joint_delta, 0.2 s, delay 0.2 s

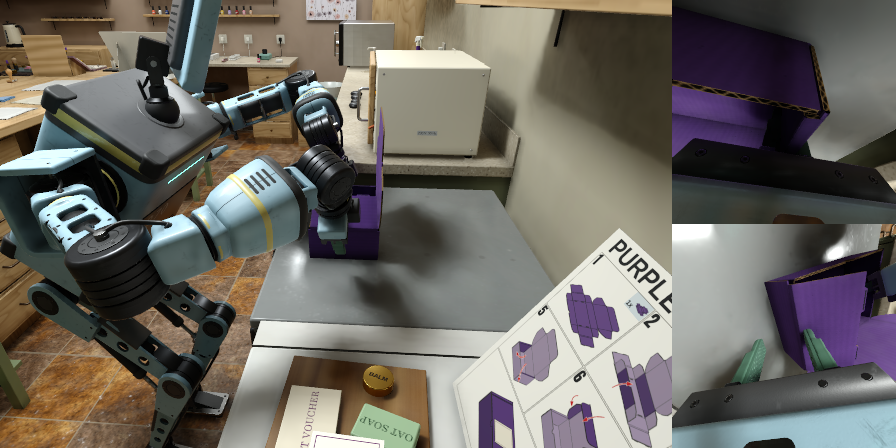R joints 131 44 -83 92 -64 73 -137, 568 -136 81, 3 56 -83, -9 82 56, 54. L joints 144 31 -104 109 81 -79 85, 557 124 20, 38 5 -92, -10 99 1, 9. Torso joints 277. Base. Camera 681 -840 491, -15 87 -48, 99 17 0

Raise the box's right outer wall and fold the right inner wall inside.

R522453474522452471571501 L488493488494491504503498 T502 B500500500
